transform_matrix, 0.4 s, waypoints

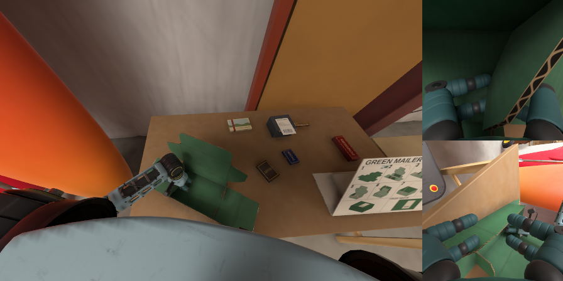R 114 0 86, 19 79 -59, 14 57 81, 38, tips 18 -27 112, 19 27 111, -19 27 112, -19 -27 111. L 289 194 -6, -4 1 -100, 23 97 0, 0, tips 19 6 108, 19 -9 108, -19 -5 106, -19 10 107. Base. Head 10 57. Camera 119 11 701, 54 9 -84, 17 -98 0
right matrix: -0.973 0.140 0.186 0.114 0.233 0.569 0.789 0.000 0.005 0.811 -0.586 0.086; gripper: 0.038; thumb: 0.018 -0.027 0.112; index: 0.019 0.027 0.111; middle: -0.019 0.027 0.112; ring: -0.019 -0.027 0.111
left matrix: -0.973 0.227 -0.044 0.289 0.226 0.974 0.011 0.194 0.045 0.001 -0.999 -0.006; gripper: 0.000; thumb: 0.019 0.006 0.108; index: 0.019 -0.009 0.108; middle: -0.019 -0.005 0.106; ring: -0.019 0.010 0.107
base: 0.000 0.000 0.000
head: 0.174 0.996

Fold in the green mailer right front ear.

right matrix: -0.968 0.150 0.200 0.169 0.250 0.566 0.786 -0.012 0.005 0.811 -0.585 0.068; index: 0.019 0.028 0.111
left matrix: -0.973 0.227 -0.050 0.288 0.227 0.974 0.010 0.194 0.051 -0.002 -0.999 -0.010; thumb: 0.019 0.003 0.106; index: 0.019 0.000 0.100; middle: -0.019 -0.001 0.102; ring: -0.019 0.009 0.109
